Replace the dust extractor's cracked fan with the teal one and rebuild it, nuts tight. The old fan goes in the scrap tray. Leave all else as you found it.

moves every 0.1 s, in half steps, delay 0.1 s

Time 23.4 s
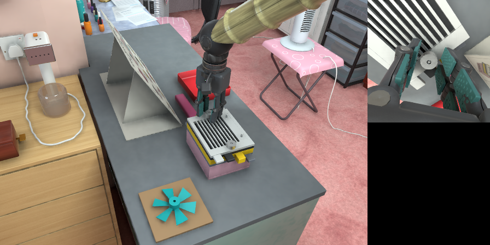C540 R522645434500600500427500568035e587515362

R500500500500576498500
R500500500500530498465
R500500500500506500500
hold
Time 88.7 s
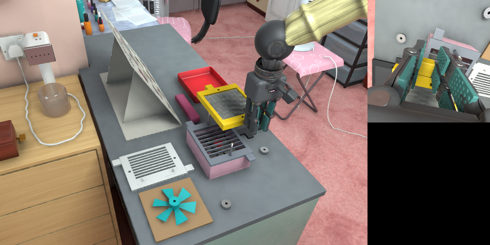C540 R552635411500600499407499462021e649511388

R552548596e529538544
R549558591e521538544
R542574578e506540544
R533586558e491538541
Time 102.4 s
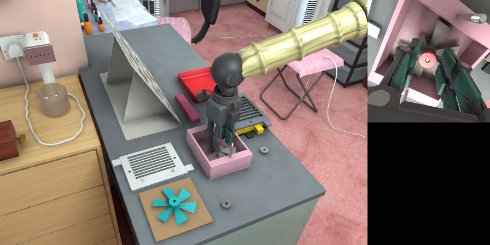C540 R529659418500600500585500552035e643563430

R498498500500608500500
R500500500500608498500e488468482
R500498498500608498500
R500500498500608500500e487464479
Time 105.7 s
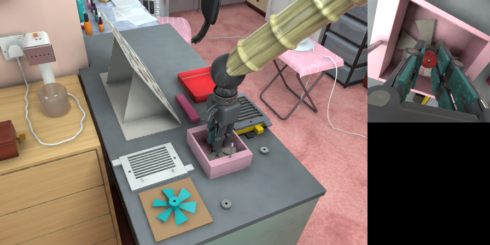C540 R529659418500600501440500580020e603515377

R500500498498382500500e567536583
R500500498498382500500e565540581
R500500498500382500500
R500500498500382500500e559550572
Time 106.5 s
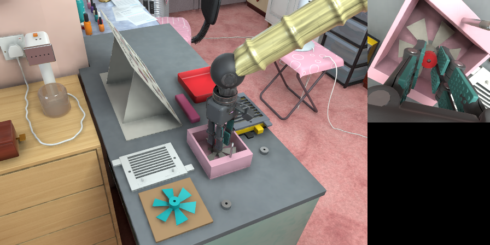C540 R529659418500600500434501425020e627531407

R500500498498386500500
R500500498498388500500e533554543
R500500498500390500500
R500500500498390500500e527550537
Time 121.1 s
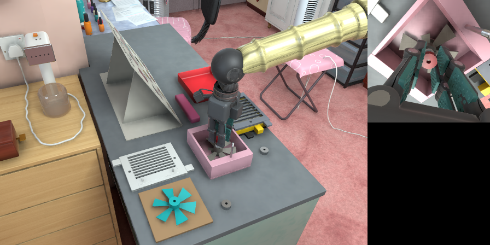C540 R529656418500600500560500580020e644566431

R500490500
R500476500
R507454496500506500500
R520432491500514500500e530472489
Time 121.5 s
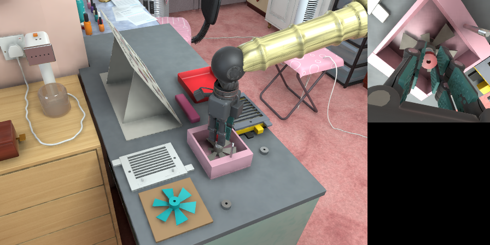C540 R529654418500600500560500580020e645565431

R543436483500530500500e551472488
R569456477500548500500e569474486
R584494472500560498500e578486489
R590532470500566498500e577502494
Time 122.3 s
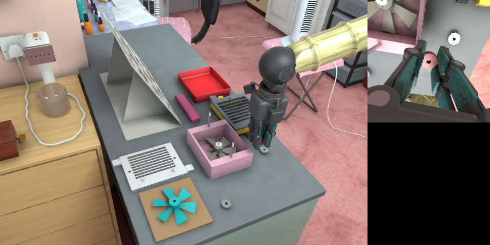C540 R558652409500600500598500521020e672561428

R555560481500542498500e539524501
R528560489500520498500
R507550496500506498500
R500536498500502500514
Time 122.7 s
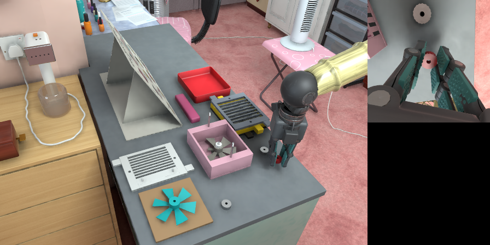C540 R571665405500600500599500490020e681566428

R500518500
hold
hold
hold
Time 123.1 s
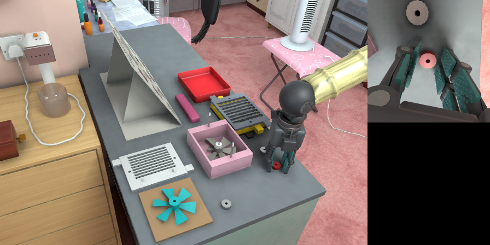C540 R571670405500600500599500488034e680567429

hold
R500474500
R498446500e514486490
R486430503e508480490
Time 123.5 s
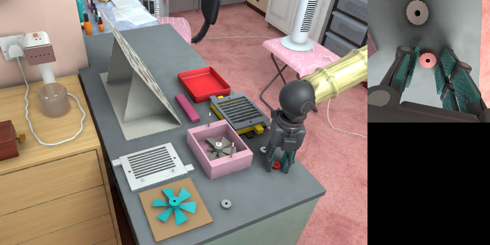C540 R571670405500600500599500489034e680567428

R471432507500504500500e487472491
R443446518500508500500e453466495
R416458526500510500504e422464500
R402474530500512498500e404470503
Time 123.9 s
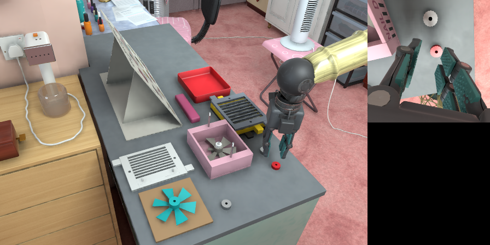C540 R564654407500600500599500486034e678561427

R396482531500514500504e400478504
R399488533500514502500e403484501
R403488532500514502500e409488499
R420490526502512501500e425494497
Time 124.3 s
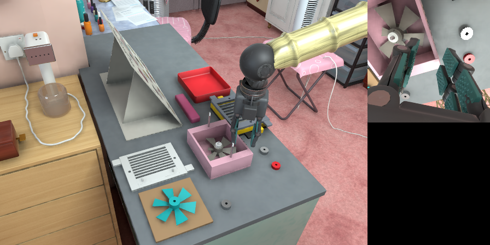C540 R543650414501600499597499476040e656555427

R441494518502508501500
R467496510500504502500
hold
R500500500
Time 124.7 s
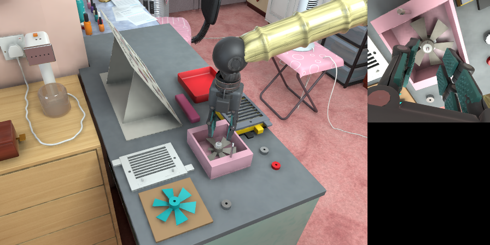C540 R529648418501600499595499470040e644554426

hold
R500502500500500500494
R500520500
R500540500500500500491
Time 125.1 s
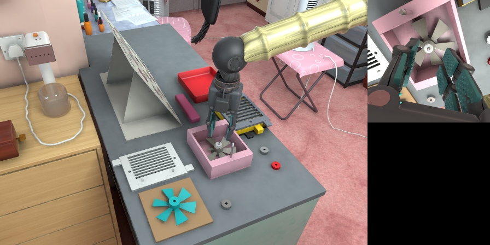C540 R529648418500600499595500470039e644555426

R500546500
R500540498e492518508
R500532498e494516508
R500526500e495512505
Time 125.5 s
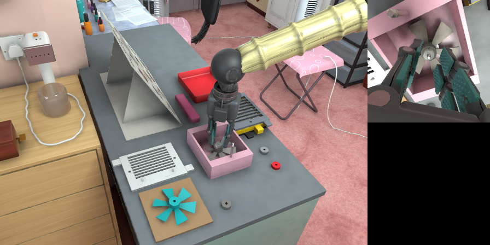C540 R529657418500600499595499470030e641558427

R500514500e499506502
hold
hold
R500500498502500500480
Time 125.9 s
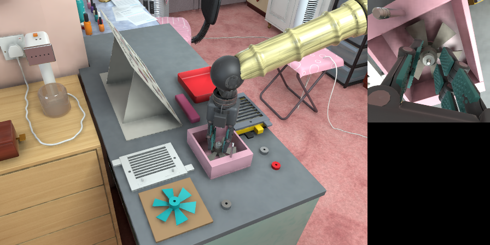C540 R529661418500600499595500470030e641559428

hold
R500498500500500500500
R500498500
hold
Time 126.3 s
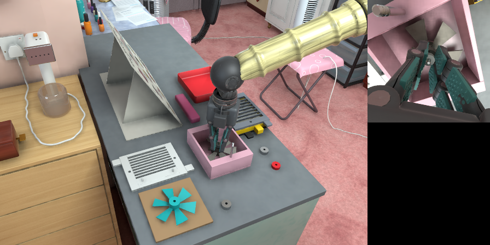C540 R529661418500600500595500470014e641559428

hold
hold
hold
R500482500
R500466500
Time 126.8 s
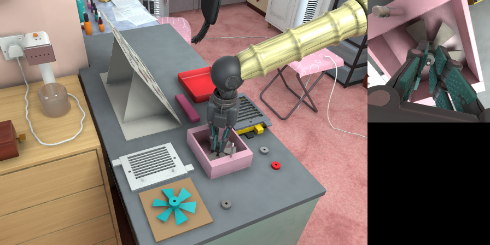C540 R529661418500600500595500470013e641559428

R500456498
R501456498e511486493
R502442491e517482492
R507428480500502500500e521472487
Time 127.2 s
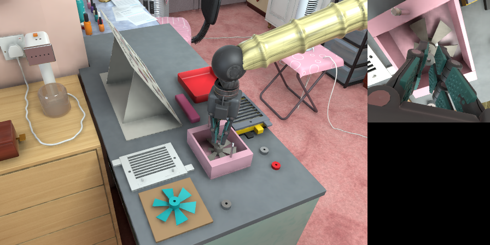C540 R529653418500600500595500470013e643556426

R516426455500506500500
R525438432500510500500
R530464412500512498500e523464478
R536490403500512498500e517474484
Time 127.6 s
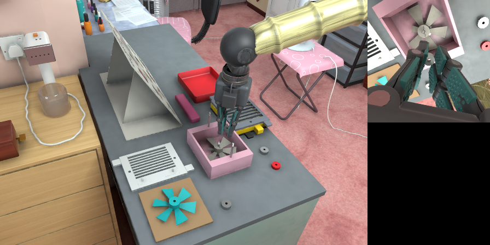C540 R533638409499600500594501466013e648548422

R534520410498512499500
R530542419498510499500
R525570432498510499500
R521588441498508500500e473512507
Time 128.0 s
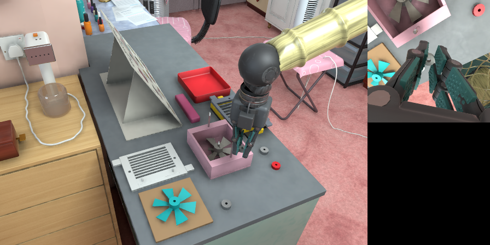C540 R540641390500600500591500458013e650543419

R517590451498506500500e468520512
R515584461500506500500e465520510
R508572475e467520510
R503560489
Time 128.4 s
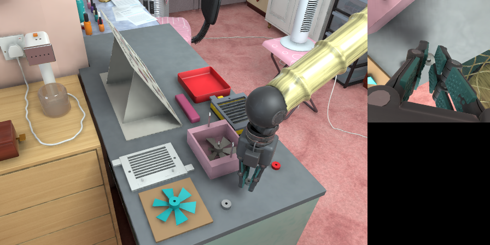C540 R545659380501600500588499453013e643546421

R501542498
R500528500500500500515
R500512500
hold
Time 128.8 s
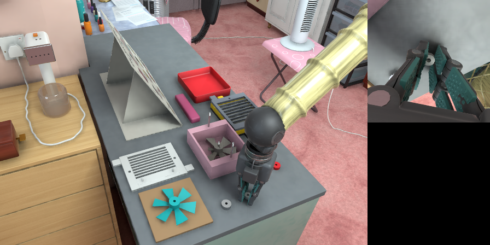C540 R545669378501600500588500453017e638549422

hold
hold
R500500498
hold
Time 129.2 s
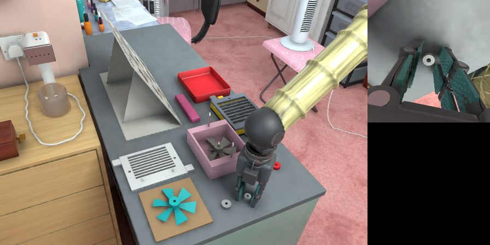C540 R545670378501600500588500453028e638549422

hold
hold
R500474500
R498448500e530484497
R497426505
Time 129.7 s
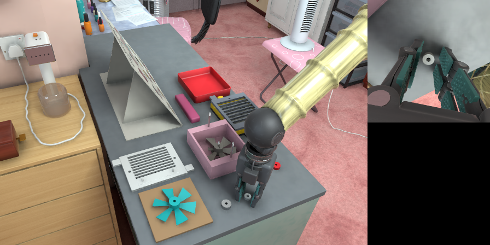C540 R545668378501600500588499453028e639548422

R495416514500500500500
R489408529500502500500e540478488
R484406543e537486491
R479416557500504500500e527490493
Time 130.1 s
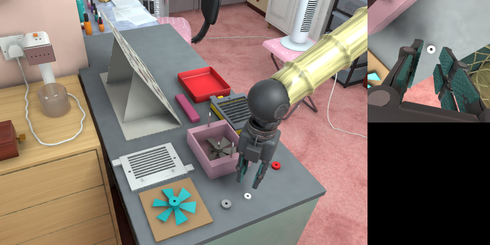C540 R544650381500600500588500452029e647543420

R474432564
R467458578500504500500
R462480591500506500500
R462498598500506500500e480522513
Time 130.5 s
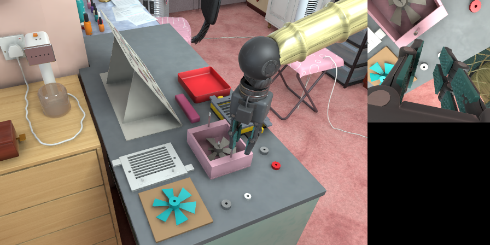C540 R538635395500600500587500450029e651542419

R463510595502506500518e475526516
R472538573502504500500e471528517
R480566546502502500520e474530519
R489574523e479528515
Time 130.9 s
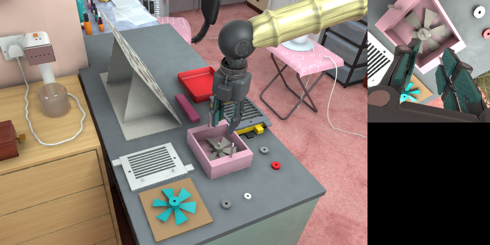C540 R531638415500600499584499446046e646548422

R497564511502502501500e484524512
R499536502
R500512500
R500500498500500500500
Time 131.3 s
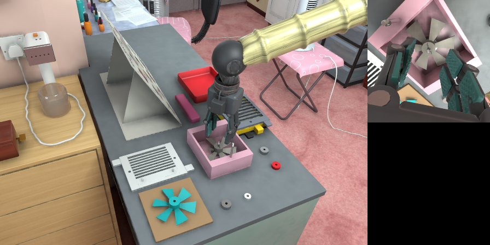C540 R529651418500600500584500446050e642553425

hold
R500504500500500500493
R500522500
R500540498500500500495
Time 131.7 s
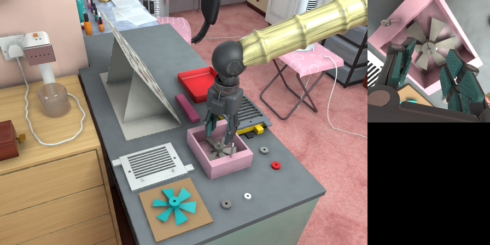C540 R529651418500600500584500446049e642553425

R500546498
R500540500
R500532500e494516508
R500526498e496514507
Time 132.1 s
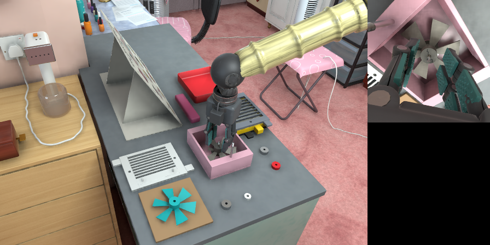C540 R529660418500600500584500446040e640555426

Re497508505
R500504500
hold
R500500498500500500460
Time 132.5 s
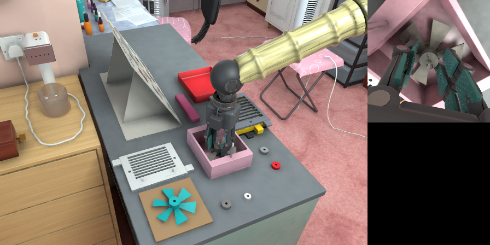C540 R529664418500600500584500446040e639557427

hold
hold
R500498500
hold
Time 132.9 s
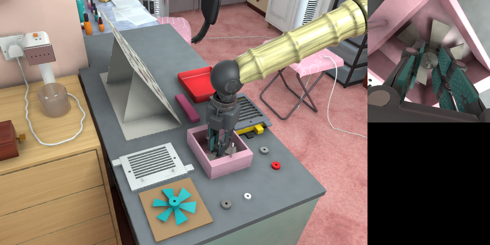C540 R529664418500600500584500446023e639557427

hold
hold
R500472498
R500444498
R500430498e518476488
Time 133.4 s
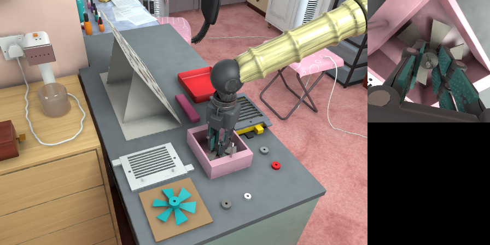C540 R529662418500600500584500446023e640556427

R500432500e518480489
R500436500e516480490
R500436500
R500434498
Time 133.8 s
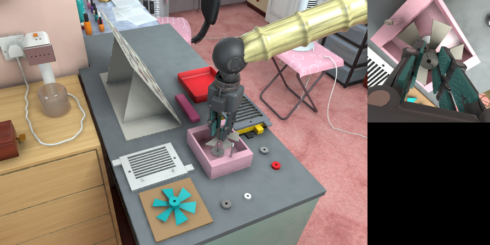C540 R529647418500600500584500446023e643551424

R499434502
R498442519500504500500
R498456542500510500500e508496498
R496484579500518500500e500514508
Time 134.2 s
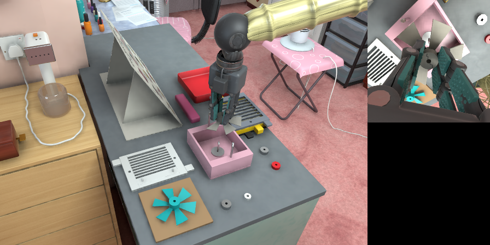C540 R529633419500600500583500445023e646546421

R495514606500524500500e489524515
R494528621500526500500e483528516
R494528621502526500500e477530516
R495530616502526500500e475532514
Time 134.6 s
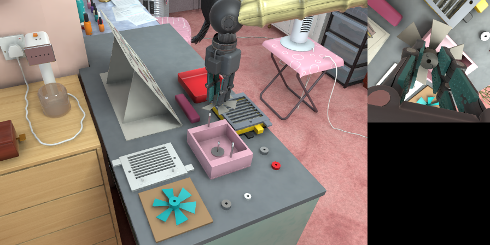C540 R528634440500600499573499432023e644551424

R495534616502526500500e471534515
R494536619502528501500e464534515
R493536617504526501500e460538514
R495536616504526499500e454546515
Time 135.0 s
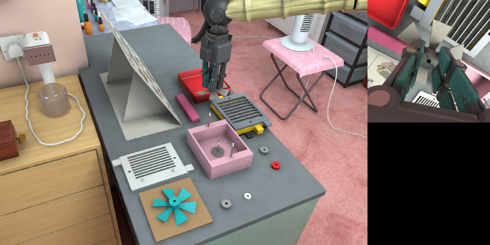C540 R526640466500600498558498419023e637558427

R495538616502526500500
R493538617502526501500
R494536612504526501500
R494530596504522499500
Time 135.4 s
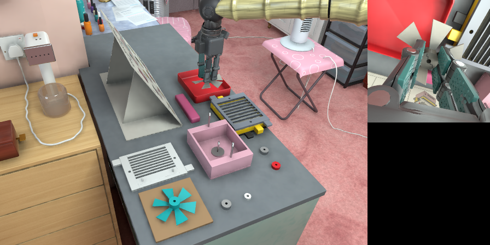C540 R525648491500600498542498409023e626569430

R495522573504518499500
R497512538
R498504511
hold
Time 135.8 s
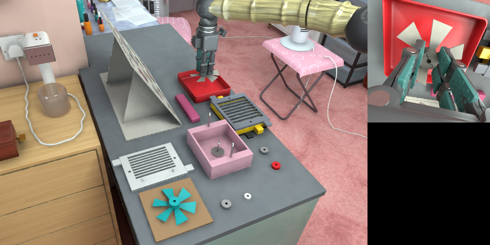C540 R524653507501600499530499405023e615579430

R498498499
R498504499
R497520497
R497540495e504522507
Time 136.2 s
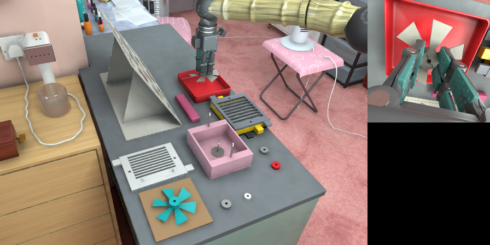C540 R524654507500600500530500405023e615579430

R496548493
R499546494
R499532496
R499520496
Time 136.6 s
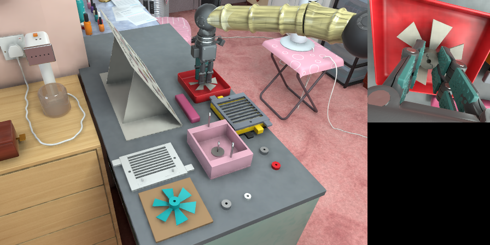C540 R523663506501600500530500405023e615583432

R498508499
hold
hold
R500500498
